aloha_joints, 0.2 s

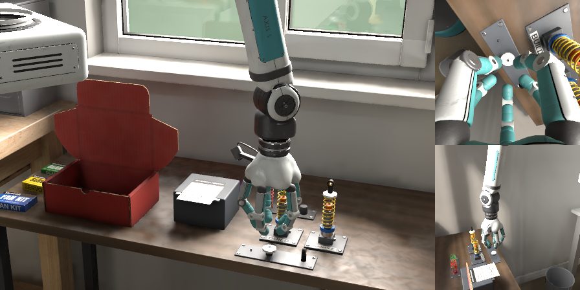R joints 17 65 101 1 15 30, 516 -135 77, -1 0 -100, 68 -74 -1, 37, tips 0 -26 147, 25 -8 147, 15 21 147, -16 22 147, -25 -8 147. Torso joints 888. Base. Camera -226 -966 661, 55 75 -36, 81 -59 1
[0.291, 1.130, 1.758, 0.009, 0.258, 0.530, 0.23, 0.000, -0.026, 0.147, 0.025, -0.008, 0.147, 0.015, 0.021, 0.147, -0.016, 0.022, 0.147, -0.025, -0.008, 0.147, 0.888, 0.000, 0.000, 0.000]

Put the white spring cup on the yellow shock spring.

[0.288, 1.170, 1.731, -0.007, 0.243, 0.543, 0.24, 0.000, -0.026, 0.147, 0.025, -0.008, 0.147, 0.015, 0.021, 0.147, -0.016, 0.022, 0.147, -0.025, -0.008, 0.147, 0.888, 0.000, 0.000, 0.000]
